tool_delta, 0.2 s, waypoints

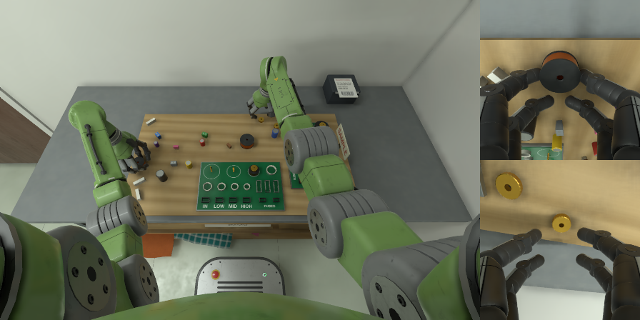R 88 681 620, -6 97 24, -97 0 -24, 41, tips 18 -29 147, 18 28 146, -18 28 146, -18 -29 147. L -356 695 388, 21 98 0, 2 0 100, 38, tips 18 27 147, 18 -27 147, -18 -15 144, -18 14 144. Base. Head 0 60. Camera 727, 0 87 50, 100 0 0

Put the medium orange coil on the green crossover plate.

R500500500500500500501t500500500i500500500m500500500r500500500 L500500497500500500485t500494499i500509499m500495502r500505502 B500500500
